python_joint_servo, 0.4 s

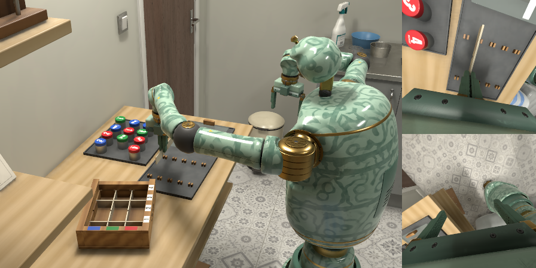R joints 133 86 -113 135 -121 118 -76, 341 -354 990, 0 0 -100, -100 8 0, 110. L joints 100 15 -87 59 125 -113 5, 622 119 951, 0 0 -100, -97 -25 0, 2. Torso joints 270. Base. Camera -265 1297 1820, 46 -75 -48, -85 -53 1
right.servo_j([2.330, 1.502, -1.965, 2.362, -2.108, 2.054, -1.325])
right.gripper.move(0.110)
left.servo_j([1.747, 0.269, -1.518, 1.030, 2.187, -1.972, 0.087])
left.gripper.move(0.002)
torso.move(0.270)
base.move(0.000, 0.000, 0.000)

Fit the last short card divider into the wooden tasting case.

right.servo_j([2.330, 1.502, -1.965, 2.363, -2.108, 2.055, -1.324])
left.servo_j([1.723, 0.522, -1.440, 1.211, 2.203, -2.063, -0.228])
left.gripper.move(0.000)
